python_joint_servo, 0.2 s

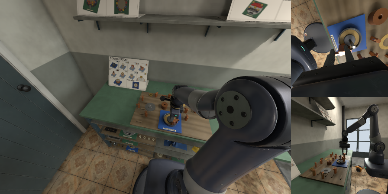R joints -13 18 106 0 56 103, 399 79 138, 0 0 -100, 100 -1 0, 31. Torso joints 513. Base. Camera 19 171 690, 68 15 -72, 22 -98 0
arm.servo_j([-0.225, 0.316, 1.847, 0.004, 0.974, 1.801])
arm.gripper.move(0.031)
torso.move(0.513)
base.move(0.000, 0.000, 0.000)

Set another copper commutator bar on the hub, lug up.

arm.servo_j([-0.223, 0.336, 1.860, 0.003, 0.942, 1.800])
arm.gripper.move(0.000)
